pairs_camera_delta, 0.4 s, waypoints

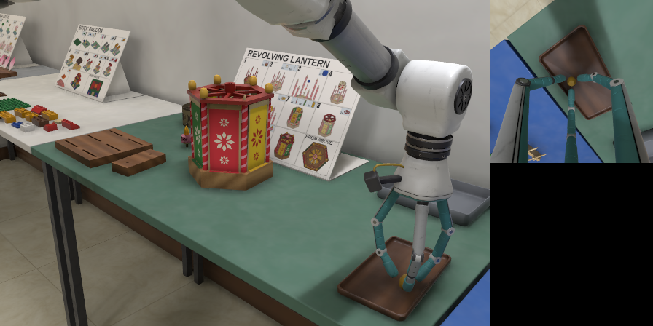R 252 176 724, -1 93 36, 24 -35 91, 29, tips 0 -21 199, 18 11 199, -18 10 199. Base. Camera 448, 1 -93 -36

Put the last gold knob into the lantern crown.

position x=+0 y=+5 z=+2 rotation rx=+0.0 ry=+0.0 rz=-0.1 grip=-6 thumb thumb_x=+0 thumb_y=+1 thumb_z=+0 index index_x=-1 index_y=-1 index_z=+1 middle middle_x=+1 middle_y=+0 middle_z=+1 | base forward=+0 left=+0 turn_left=+0.0
